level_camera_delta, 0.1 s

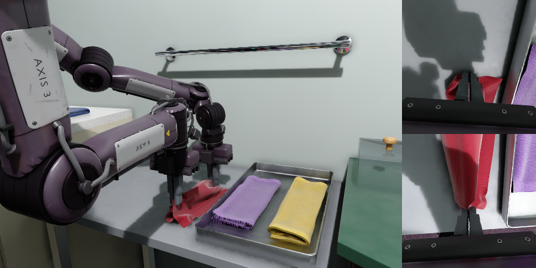R -74 326 660, -2 100 -3, 89 0 -46, 3. L 24 367 843, 2 100 4, 89 0 -46, 2. Base. Camera 1104, -1 25 97, 100 4 0

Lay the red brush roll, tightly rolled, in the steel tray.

R500500500500500500497 L501497500500500500498 B500500500
